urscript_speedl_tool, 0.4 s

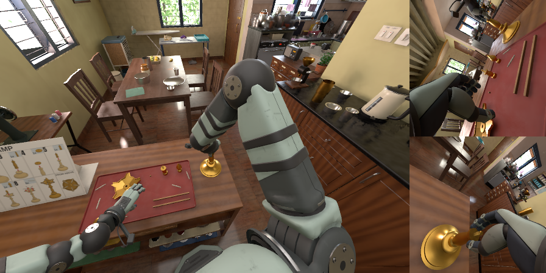R 35 550 422, 0 100 1, 39 -1 92, 22, tips 9 21 104, 21 54 105, 6 57 105, -8 36 46. L -279 597 216, -10 91 40, -32 36 -88, 52, tips 13 -7 105, 18 -72 105, 3 -72 105, -10 -72 102. Base. Head -27 46. Camera 1548, 0 72 70, 100 0 0

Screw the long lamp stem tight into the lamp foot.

speedl(in_tool([-0.001, 0.001, 0.000, 0.00, 0.00, 0.00]), a=5) # right
rq_move(163) # right
set_thumb([0.000, -0.017, -0.001]) # right
set_index([0.001, 0.014, -0.001]) # right
set_middle([0.000, 0.014, 0.001]) # right
set_ring([0.000, 0.000, 0.000]) # right
speedl(in_tool([0.001, -0.001, 0.000, 0.00, 0.00, 0.00]), a=5) # left
rq_move(89) # left
set_thumb([0.000, 0.000, 0.000]) # left
set_index([0.000, 0.000, 0.000]) # left
set_middle([0.000, 0.000, 0.000]) # left
set_ring([0.000, 0.000, 0.000]) # left
set_base([0.000, 0.000, 0.000])
set_head([0.00, 0.00])
